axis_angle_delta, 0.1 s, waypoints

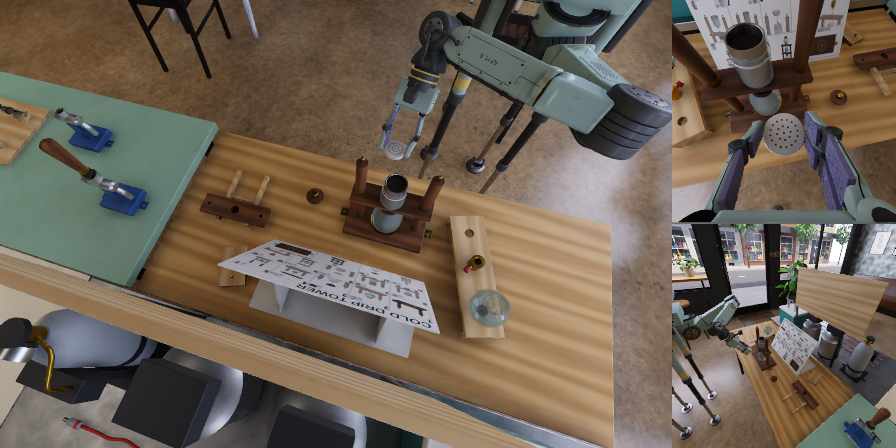R 538 -281 192, 60 -11 -79, -19 -98 0, 51. Base. Camera 1033 -248 843, -36 -15 -92, -32 95 -3

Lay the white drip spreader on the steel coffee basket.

position: 1.0 0.4 3.0; rotation: 0.12 -0.15 0.98 2.1; gripper: 4.1
base: 0.0 0.0 0.0
